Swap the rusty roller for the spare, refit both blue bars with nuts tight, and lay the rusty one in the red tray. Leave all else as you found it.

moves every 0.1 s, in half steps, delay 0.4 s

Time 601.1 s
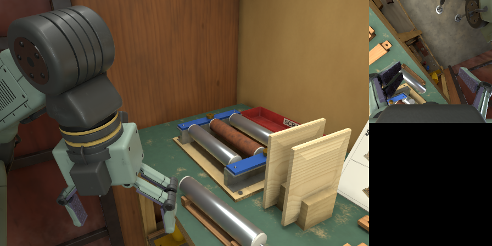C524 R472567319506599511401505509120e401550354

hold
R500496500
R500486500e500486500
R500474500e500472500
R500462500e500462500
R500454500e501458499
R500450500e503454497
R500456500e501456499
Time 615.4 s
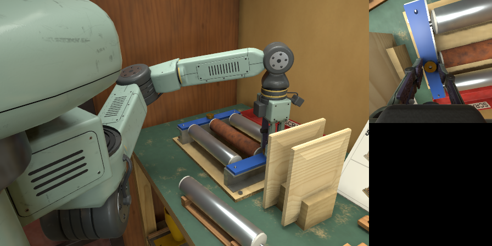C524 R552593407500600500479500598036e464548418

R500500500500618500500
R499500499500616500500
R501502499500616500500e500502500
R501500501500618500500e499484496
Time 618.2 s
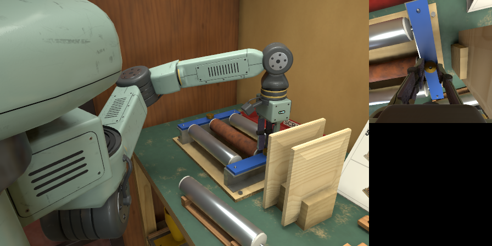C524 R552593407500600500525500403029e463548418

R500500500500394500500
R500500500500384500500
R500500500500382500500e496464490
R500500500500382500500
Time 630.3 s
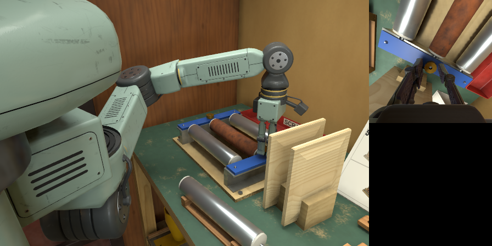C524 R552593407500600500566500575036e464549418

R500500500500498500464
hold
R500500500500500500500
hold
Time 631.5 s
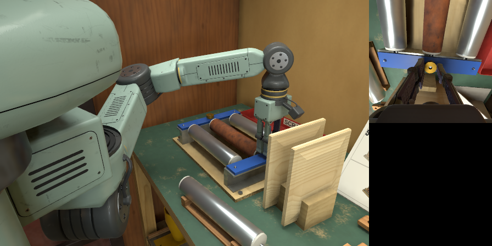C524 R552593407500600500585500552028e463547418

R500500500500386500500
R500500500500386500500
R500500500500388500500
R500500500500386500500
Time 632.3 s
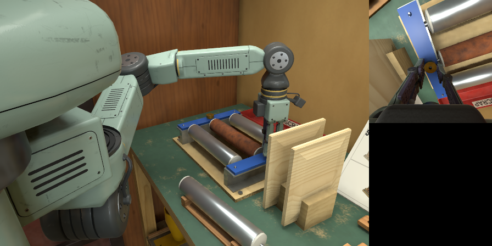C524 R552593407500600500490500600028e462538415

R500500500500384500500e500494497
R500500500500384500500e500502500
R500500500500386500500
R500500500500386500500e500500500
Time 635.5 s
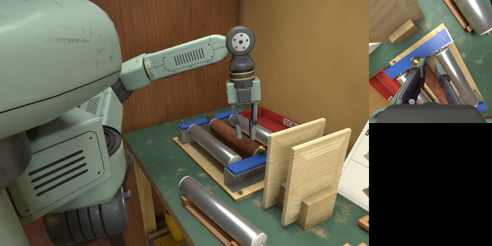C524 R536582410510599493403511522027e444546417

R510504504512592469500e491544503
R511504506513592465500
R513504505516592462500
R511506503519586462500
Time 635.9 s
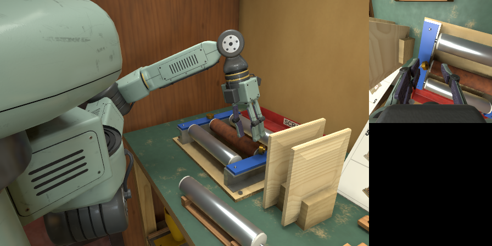C524 R539583412522596484445526580050e442557419

R510506502522584462500
R508508500519568468500
R508508500513548476500
R506504500507524487500
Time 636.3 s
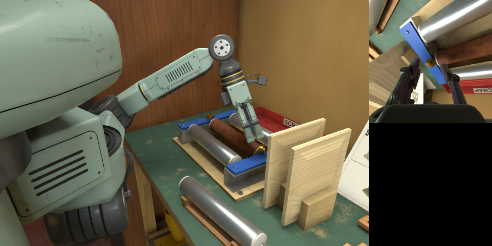C524 R541584413533591476515520597050e441568419

R500502500503506497500
hold
R500500500
R501502499500500500492
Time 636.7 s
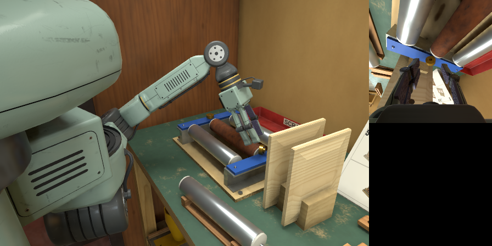C524 R543586413540586470559501581050e441578419

R507512496
R511524492
R513528490
R513526490
R509520492
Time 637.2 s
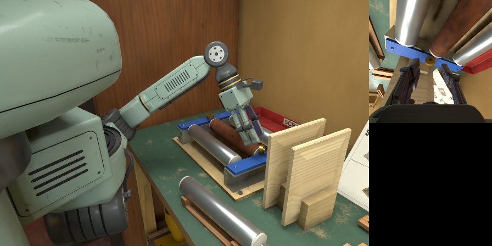C524 R543586413540587470560500580050e441579419

R507516493
R504510496
R501504499
hold
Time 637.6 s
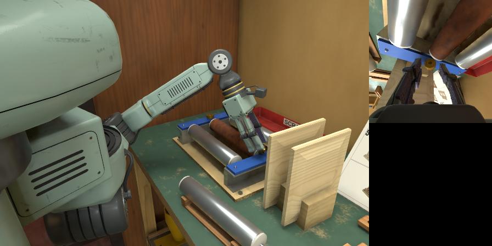C524 R546591411540587470560500580042e442582418

hold
R500500500500500500460
R500500500500500500460
R500500500500500500460
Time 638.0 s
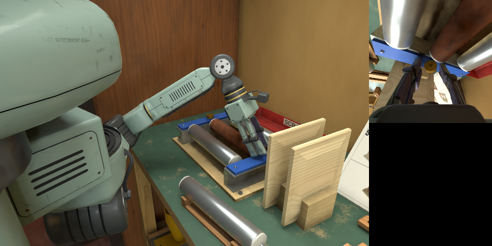C524 R547594410540587470560500580042e443583418

R500500500500500500462
hold
hold
hold
hold
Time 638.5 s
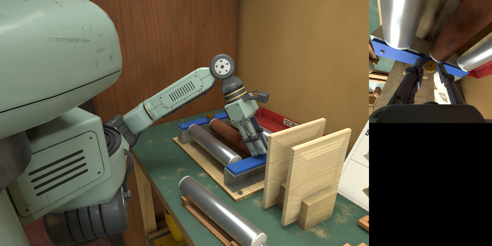C524 R547594410540587470560500580031e443583418

R500494500
R500480500
R497468500499498501500
R489462500497492503500
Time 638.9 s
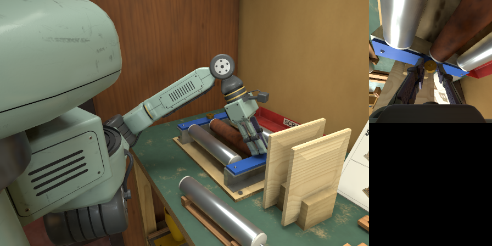C524 R547594410540587470560500580029e443583418

R473466501489474508500
R453476503478450518500
R443486504471430525500
R440494504465418528500e438488487
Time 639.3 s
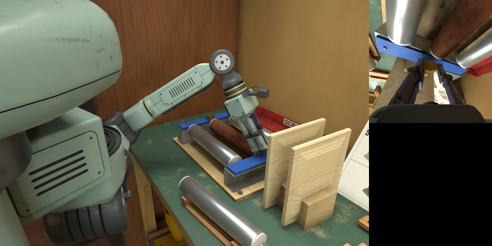C524 R546590410540587470559500581029e443580419

R443500504465416528500e438490485
R445504503465416528500
R448508503465416528500
R448512503466416525500
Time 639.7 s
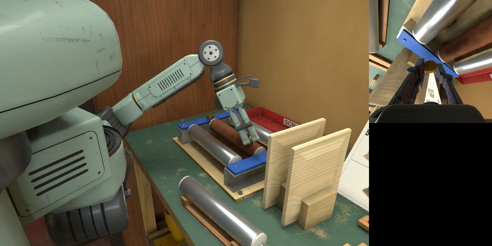C524 R537584411540587472527518595029e435576418

R448514503466416525500
R448516503466416525500
R449518505467416523500
R450522503466412522500
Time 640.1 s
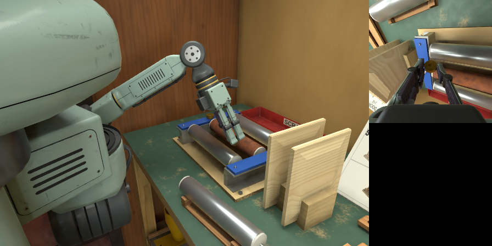C524 R525585411540588474460541582029e422572414

R452526502466414522500
R453530503466414522500
R456534503466412522500e453486462
R460538502466412522500
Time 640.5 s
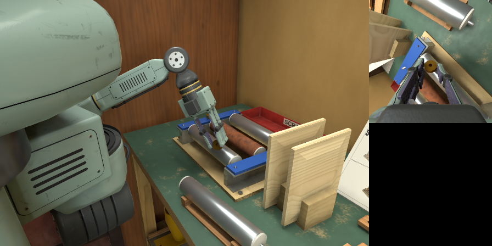C524 R514589412539589477415545528029e408568407

R466544502467416521500
R470550504467418518500
R477552502474434514500
R487550501486458508500
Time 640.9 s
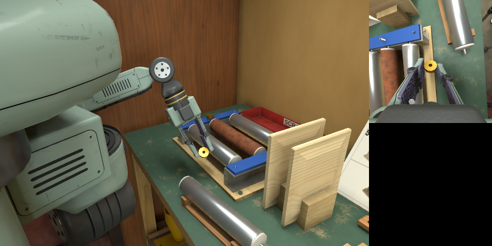C524 R503596412539590480414528458029e396564398

R494540500494480506500
R499528499499494501500
R500516500
hold
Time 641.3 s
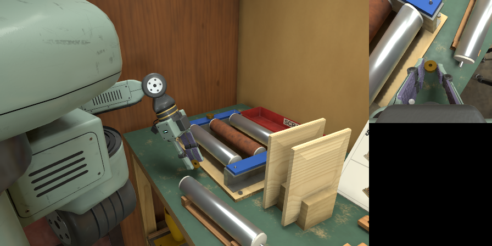C524 R497606413539590482452503413029e389561392

hold
hold
R500500500500500500523
hold
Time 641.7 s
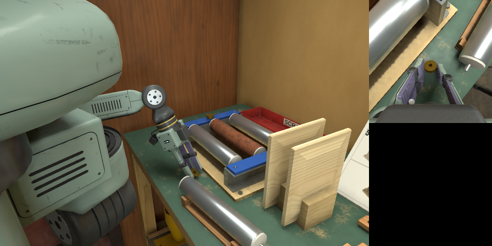C524 R496613413539591483460500409029e388562391

hold
hold
hold
hold
R500488500
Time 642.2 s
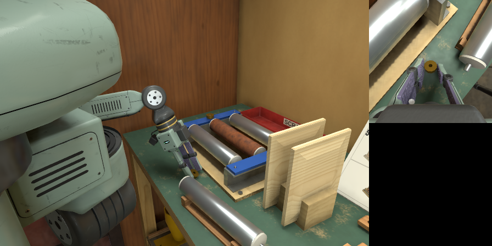C524 R496613413539591483460500409033e388562391

R500470500
R503452500504506502500e504482504
R511438497511514500500
R526436495528532501500
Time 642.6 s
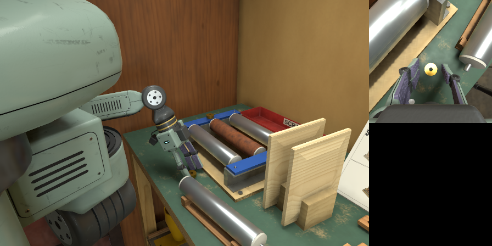C524 R496613413539591483460500409052e388563391

R540446492547558502500
R550454491555576505500
R555460488555584511500
R560466487549586517500
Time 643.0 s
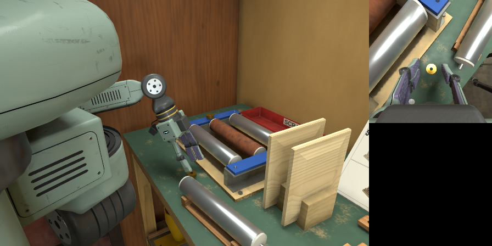C524 R497603413538591485455504411052e390558392

R563470487542590521500
R564474486533592523500
R567476483525594526500e605474543
R567480483515594527500e612484539
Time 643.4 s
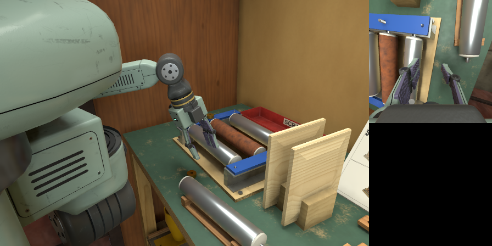C524 R508592411530595503416528453052e400548399

R570484483506598530500e618488534
R570492483498594527500e615502528
R570500480491588522500e613514522
R555512486491564517500
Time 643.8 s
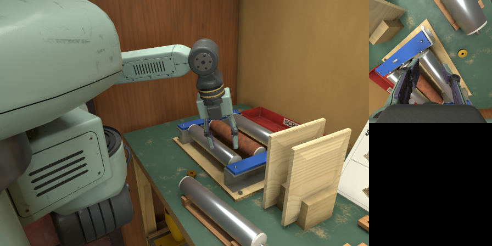C524 R522586407518598512404515525052e421540409

R536520491494534508500
R516518496499512501500
R504508499
hold
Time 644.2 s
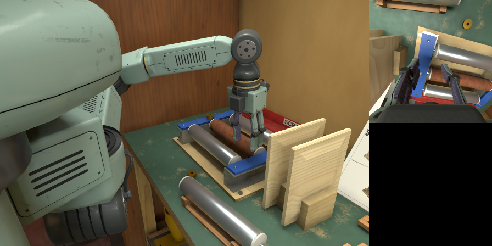C524 R535584404505600504436500577052e447540416

hold
R499516501
R499534501
R500538500
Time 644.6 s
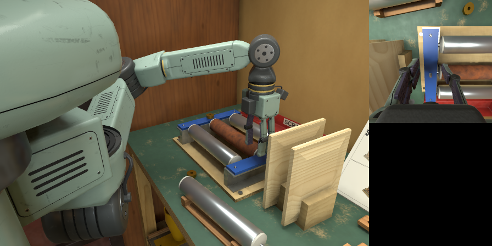C524 R542588402500600500457500590052e454542417

R500534500
R499528499
R500524500
R500514500
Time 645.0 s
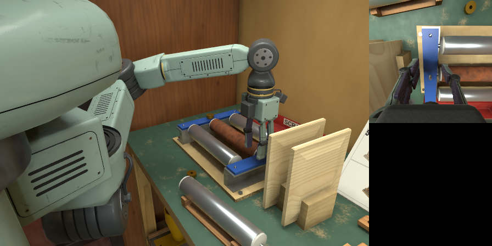C524 R542591403500600500456500590052e454544417

hold
hold
hold
R500500500500500500460
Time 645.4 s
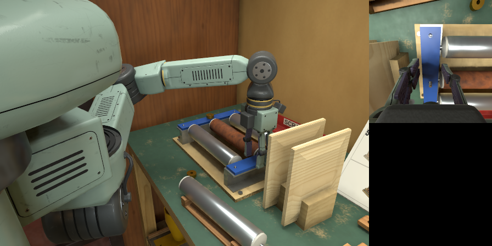C524 R542597402500600500456500590052e453547418

R500500500500500500460
R500500500500500500460
R500500500500500500460
R500500500500500500490
